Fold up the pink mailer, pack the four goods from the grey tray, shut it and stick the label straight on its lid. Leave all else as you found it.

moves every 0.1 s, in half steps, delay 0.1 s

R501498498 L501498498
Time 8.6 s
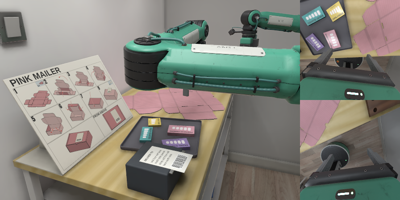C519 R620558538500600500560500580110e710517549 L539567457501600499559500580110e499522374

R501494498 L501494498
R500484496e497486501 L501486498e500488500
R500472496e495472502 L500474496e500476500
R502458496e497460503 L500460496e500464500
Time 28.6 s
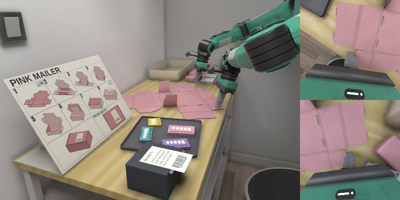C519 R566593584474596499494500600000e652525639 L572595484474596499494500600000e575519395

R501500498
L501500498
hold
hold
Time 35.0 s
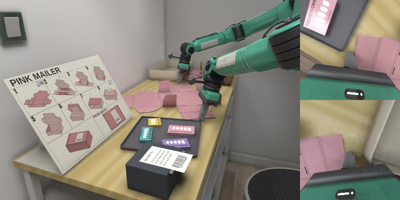C519 R541598603474597499495500600000e642527633 L549600463474597498495500600000e583514378

L502506501
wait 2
R501506494 L502506505
R503506488 L502506512
R503504484e491496496 L502504516
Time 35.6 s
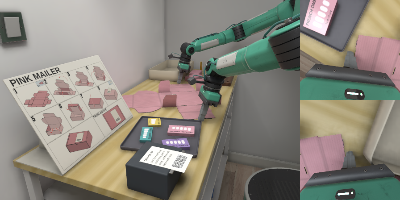C519 R541598603474597499496500600000e641527633 L549600463474597498495501600000e583514379

R501502483e492500494 L501502518
R502496486e493502495 L501498513
R502486490e496496500 L501486507
R500458489 L502458510
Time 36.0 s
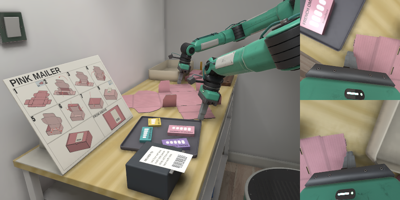C519 R542598601474597499496499600000e641527632 L549600465475597498495501600000e582515380

R503430482 L503430514e491468500
R504418471 L502418525504502502500e486462507
R504422465 L501422533e483466514
R503428458 L500428539
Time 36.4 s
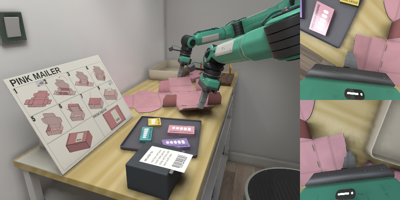C519 R542584598474597499496499600000e641522635 L549587468474597498496500600000e580509380

R502442460 L500442539
R501492492 L501492507
R500548526 L502546470
R500580539 L503578458
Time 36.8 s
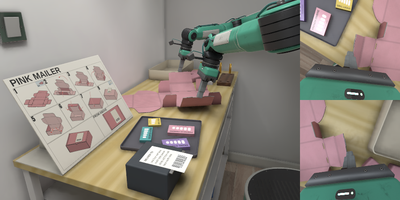C519 R542578595474597499496500600000e639519635 L549581472474597499496500600000e577506383

R500580530 L503580464e517530486
R501560522 L502560475
R503536514 L503534484
R502512510 L502512490
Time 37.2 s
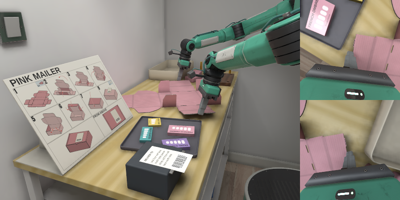C519 R541593601474597499495500600000e641524634 L549595465474597499496500600000e581511379

L502502494
hold
hold
R501500498
hold
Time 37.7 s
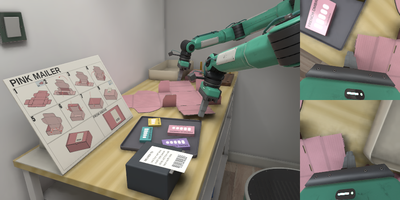C519 R541594602474597499495500600000e641525634 L549596464474597499496500600000e582512378

hold
L503498499
R503500499
hold
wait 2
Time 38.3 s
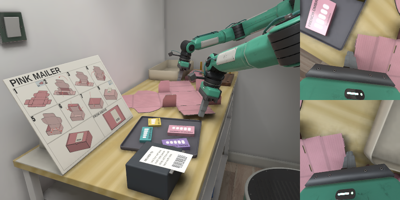C519 R541594602474597499495500600000e641525633 L549596464474597499496500600000e582512378

R499512502 L500514496
R498524504 L498528495
R500520496 L497522503
R502500486 L500502515
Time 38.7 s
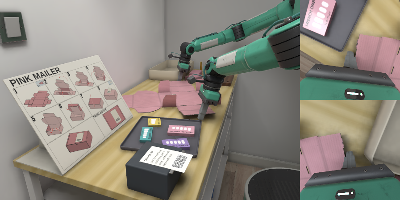C519 R541598603474597499495500600000e641526633 L548600463474597499496500600000e583514378

R503468482 L501470518
R501436483e492474508 L502438516e488474508
R501416472e488466508 L502418525e482464512
R503414462 L502414536
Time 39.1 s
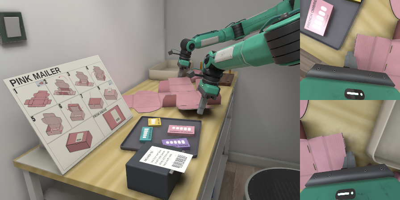C519 R541590599474597499495500600000e640524633 L548592467474597499496500600000e581512380

R504420451 L499418548
R504426441 L499428556
R504436430 L498438569
R506448422 L499448578e464482574
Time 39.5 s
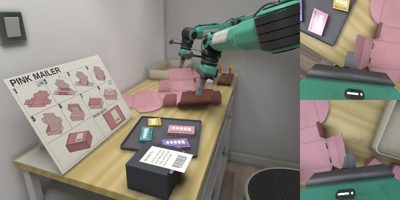C519 R542573588474597499495500600000e637519634 L548576478474597499496500600000e576506386

R507464414 L498464584e464484583
R506480411 L499478587
R506490415 L498490584
R506498422 L498500575
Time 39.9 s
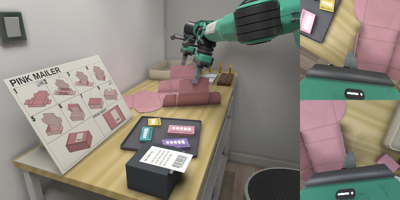C519 R542567570474597498495500600000e630518628 L547569496474597499496500600000e569503402

R504524434e470514468 L499524563
R504548445 L500548550
R504556460 L499558537
R504552471 L500552526e501526533
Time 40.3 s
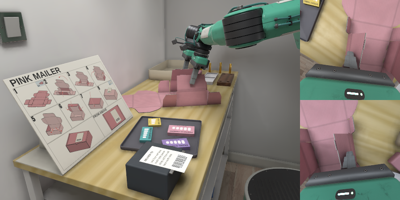C519 R543574557474597498495500600000e624521622 L547576509474597499496500600000e566507416

R503534484502500501500 L502532516
R502514494 L502512501
R501492522 L504490476
R500478550 L503478447
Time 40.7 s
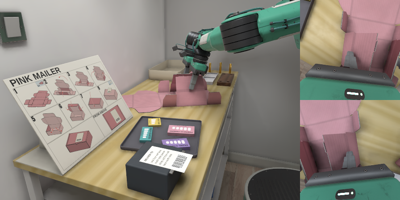C519 R543580555474597499495500600000e623525619 L546582511474597499496500600000e566511421

R499474574 L504476425
R497482588 L506484411e516486418
R497492597 L506492400e523484407
R496498599 L506498400e528488410
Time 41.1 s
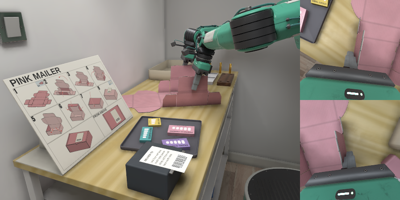C519 R542576571474597499495500600000e629522626 L547578495474596499496500600000e569508406

R497504592 L506504407e531494418
R497502582500498500500 L505504417498502499500e529492432
R499474556503488497500 L503476443495512496500
R499442528505476493500 L502444470494524493500
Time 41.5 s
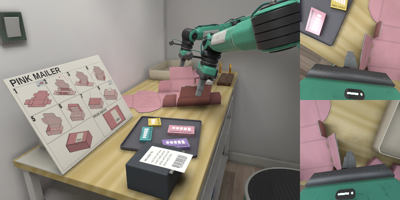C519 R542576590475597499494499600000e637520633 L548579476474597499498500600000e575506388

R500432504508466492500 L501432494492534492500
R500440489508464491500 L500440509491536490500
R498456475508464492500e467472486 L499456523491536490500
R498468464508464492500 L496470535493536491500
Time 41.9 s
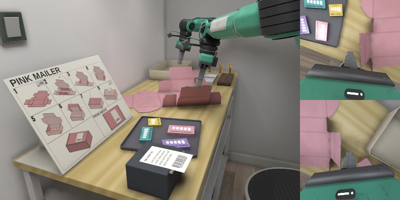C519 R541563590481598499470495595000e635513634 L548566475480598500522505597000e576498384

R500478459508464492500 L496478540494536493500
R500482461507468494500 L497482538494532493500e480484541
R500488474504482495500 L499488523497518497500
R502494490501494498500
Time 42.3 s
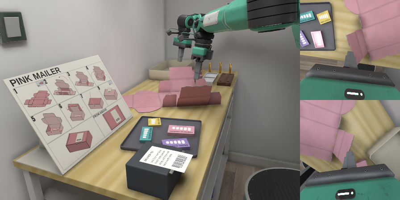C519 R541559582485599499448493585000e628509630 L546562484486599500545507589000e572495392

L503498499500500500500
hold
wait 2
R502498501 L503500499
L503502499
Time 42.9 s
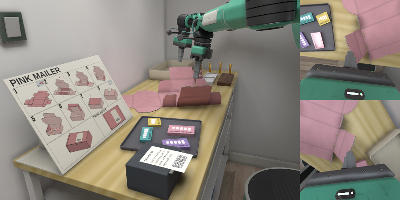C519 R541559582486599499447493584000e628509629 L546561484486599500546507589000e571494393

hold
hold
hold
R517504490503486499540 L499504528504514502540
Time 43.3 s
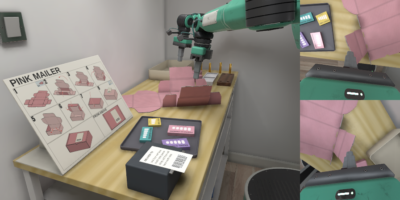C519 R541559582486599499447493584000e628509630 L546562484486599500546507589000e571494393

R533510479503472499540 L499510558509526504540
R542514473503464497540 L498512575511532505540
R542514473503460497540 L498512580511534505540
R541512470503460497540 L498512580513534506540e486514546
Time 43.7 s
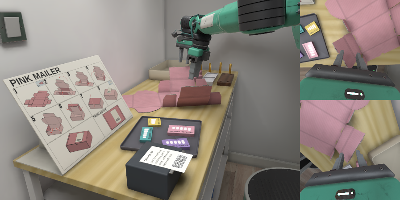C519 R547561578488599499431492571051e629510631 L545564496485598508561503579050e569497399

R541514470503460497500 L499514578513534506539
R543516471505460498500 L497514577513534506500
R542520473504462500500 L500516576513534506500
R539522475503462497500 L500520574513534506500
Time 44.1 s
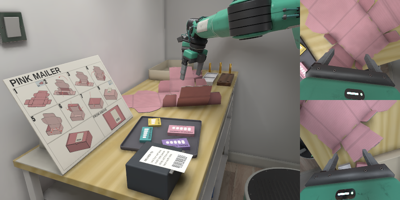C519 R556565572489599499412491548080e631511632 L545568513485597521579499561100e567500409

R536526478503462497500 L501526572513534506500e495526546
R535530480503460497500 L501536568513534506500e497528547
R534534482503460497500 L501540564513534506500
R533536484503462497500 L502542562513534506500
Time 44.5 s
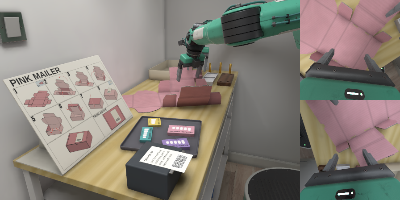C519 R563571568491600499402492520080e633513632 L545575529489594533592498539100e566506418

R531534485503466499500e501506498 L502544562513534506500
R522524490503474499500 L502544560513534506500
R514514493503484499500 L503540558513532506500
R507506494500492500500 L503532543509524504500
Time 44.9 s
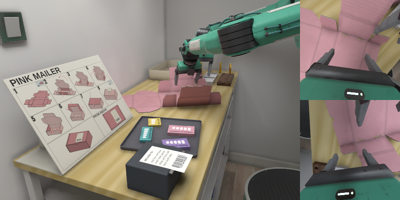C519 R568578565493600500400493498080e634514633 L545585542495590543599498514100e567514427

R503500497500498500500 L501520527505516504500
L502508512503508503500
hold
hold
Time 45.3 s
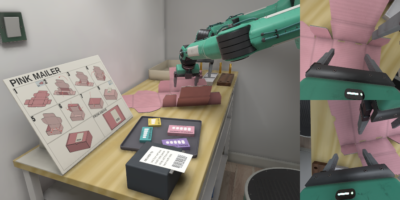C519 R569579565493600500400493496080e634515633 L545589548498588547600500504100e568519433

hold
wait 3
L502496496
hold
hold
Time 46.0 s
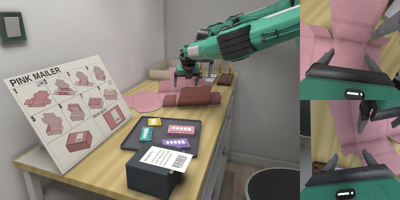C519 R569579565493600500400493496080e634515633 L545588547498588547600500504100e568519433

hold
R501508498 L503522499
R498520499 L502544501e508522512
R499534497500498500500 L501550498e508522512
R501540498 L499538497
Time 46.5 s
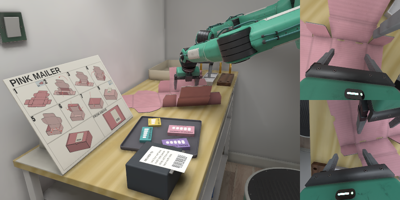C519 R568581565493600499400493496080e634516632 L545593547498588547600500504100e569521434

R503540499 L501532498
R503532499 L503526499
R503518499 L501524498
R500510500 L501532498500498500500
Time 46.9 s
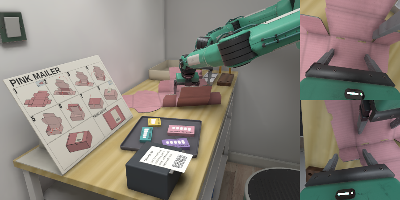C519 R568589565493600499400493495080e634519631 L545599547498588547600500504100e570524435

R489502500 L501534498
R481498498
R481494498
R483490499
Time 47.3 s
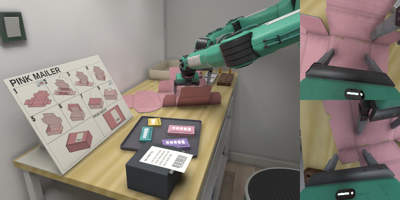C519 R567590565493600500400493495081e633520630 L545599547498587548600500504100e570525435

R478484499
R474482500
R471480501
R467480501
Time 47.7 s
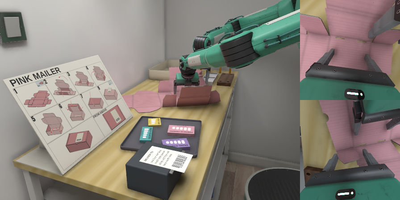C519 R565587564494600500400494495082e631519629 L545599547498587548600500504100e570525435

R461480499
R460482498
R455486498
R453492497
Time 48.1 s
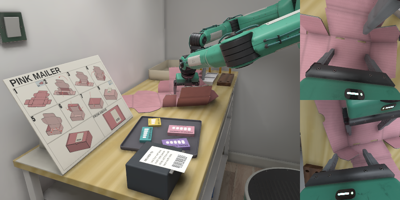C519 R559582564495600500400495495081e628517627 L545599547498587548600500504100e570525435

R452498495
R453502493
R456508492
R462510492e480498480
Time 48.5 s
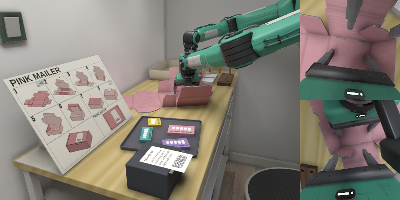C519 R550580563495600500400495495081e622517622 L545599547498587549600500504100e570525435

R469510495
R477506497
R489488500
R494470504
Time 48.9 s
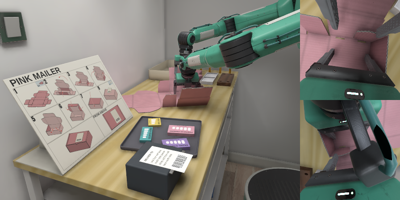C519 R544581562494600500400494495081e619516618 L545599547498587548600500504100e570525435

R481462505500502500500
R461468505500500496500
R437488499501500492500
R421508496501500487500
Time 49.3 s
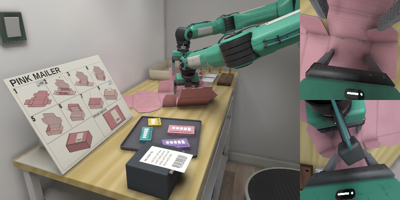C519 R539574563495600499400495495080e616513617 L545599547498587548600500504100e570525435

R415518496501500487500
R419516495500500489500
R438514497501500492500
R459508500502500494500
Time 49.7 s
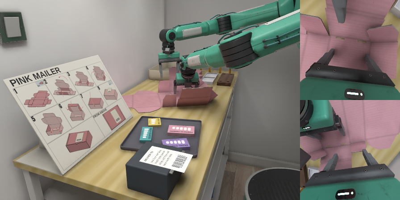C519 R523577562504600500400504495080e604513599 L545599547498587549600500504100e570525435

R480506502
R493502501
hold
hold
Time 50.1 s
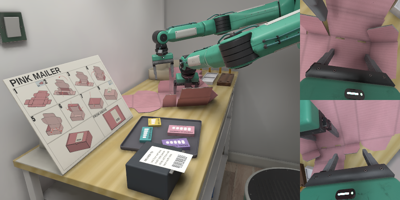C519 R517578562507600501400507495080e600512591 L545599547498587549600500504100e570525435

hold
hold
R499502502
R497504503
hold
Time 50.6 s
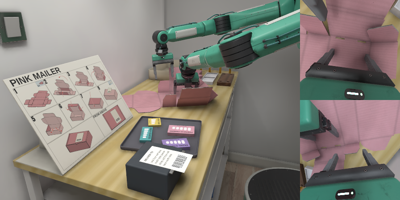C519 R517578562507600501400507495080e600512591 L545599547498587549600500504100e570525435

hold
hold
R499518502
R498536504500498500500
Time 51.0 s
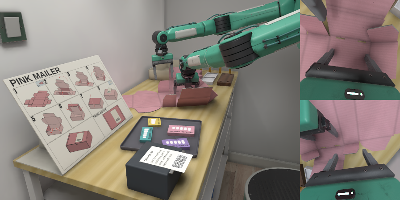C519 R516578562507600501400507495080e600512590 L545599547498587549600500504100e570525435

R499548502
R497546501e498514480
R500538500
R502524501
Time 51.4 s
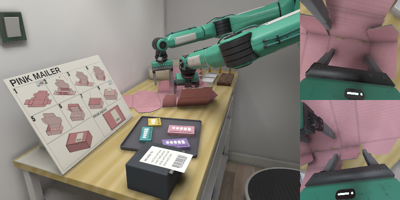C519 R516588562507600501400507494080e600516587 L545599547498587549600500504100e570525435

R508512501
R514502502
R518496503
R516492503
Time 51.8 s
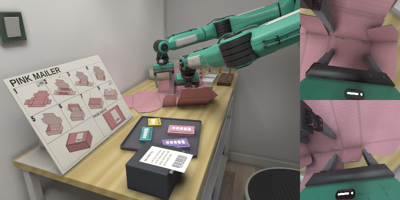C519 R518590562507600501400507494081e601517588 L545599547498587549600500504100e570525435

R518488503
R521484502
R527484503
R532484503
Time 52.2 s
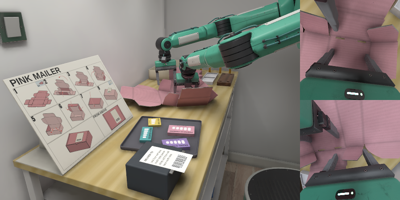C519 R521586563505600501400505494082e603516594 L545599547498587549600500504100e570525435

R535486504
R540490504
R544494504
R547496503499502493500
